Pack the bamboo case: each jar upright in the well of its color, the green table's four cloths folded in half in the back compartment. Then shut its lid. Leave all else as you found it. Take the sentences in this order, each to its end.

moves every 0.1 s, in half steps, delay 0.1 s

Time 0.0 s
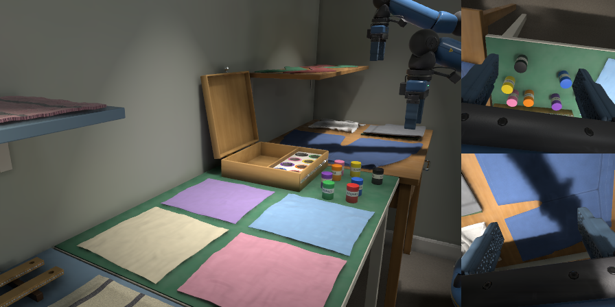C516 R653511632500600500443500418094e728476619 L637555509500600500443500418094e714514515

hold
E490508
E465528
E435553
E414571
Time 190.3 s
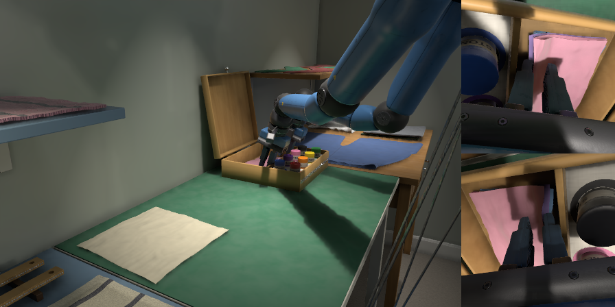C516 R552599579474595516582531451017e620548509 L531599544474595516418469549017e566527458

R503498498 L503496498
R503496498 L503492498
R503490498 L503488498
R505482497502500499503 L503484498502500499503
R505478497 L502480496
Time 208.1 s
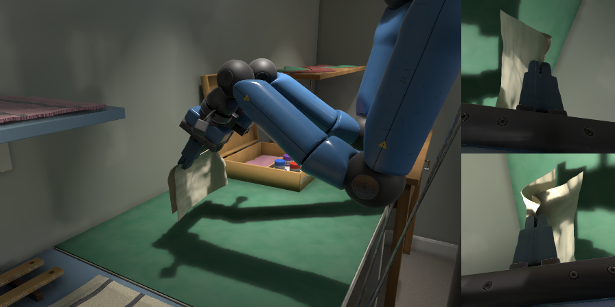C516 R492564481450584522577554467002e590553479 L475564444450584521423445533002e562553390

B495495450
B494494441
B494494440
B494494446
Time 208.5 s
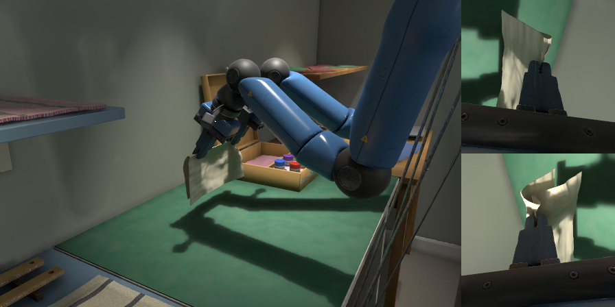C516 R506564501454584529571554455002e600553483 L483564467454584529429445544002e560553398

B496496457
B498497473
hold
hold
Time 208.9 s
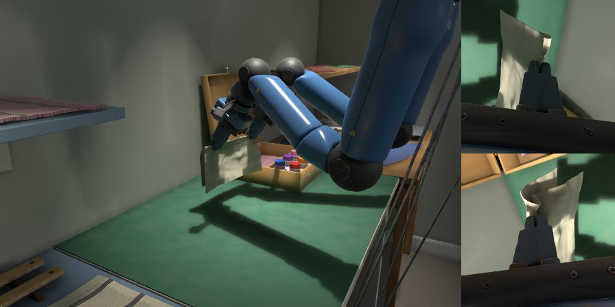C516 R517564514457584534565554448002e611553485 L491564483457584534434445552002e560553407

hold
hold
hold
hold
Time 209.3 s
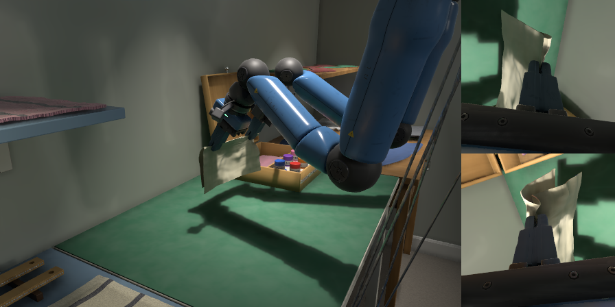C516 R516564513458584534566554448002e611553485 L490564482457584534434445552002e560553407

hold
hold
hold
hold
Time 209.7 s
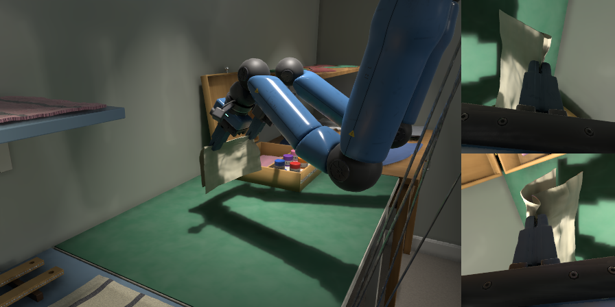C516 R517564514458584534566554448002e611553485 L491564482457584534434445552002e560553407

hold
hold
hold
hold
hold
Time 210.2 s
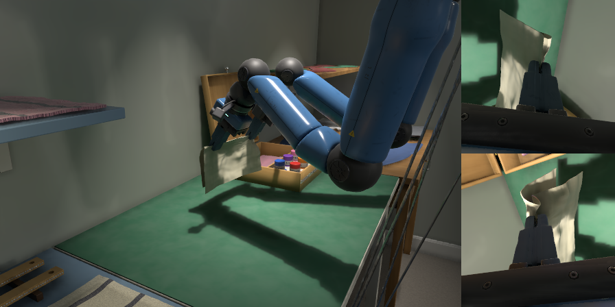C516 R517564514458584534566554448002e611553485 L491564482457584534434445552002e560553407

R496498505501500502500 L497498502501500502500
R490494511502498503500 L494496506502500503500
R482490520504494507500 L489492513503496505500
R474488530505490509500 L485488521505490509500
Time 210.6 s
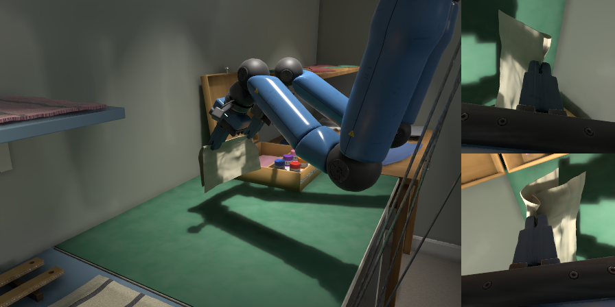C516 R515563515456583534566556449002e610553486 L490563483456583535435444551002e560553407

R467486539508488509500 L482484528507488512500
R468482543509488511500 L482484532509488511500
R478486544507490512500 L489486535508488509500
R490490546506492510500 L501490539506492510500
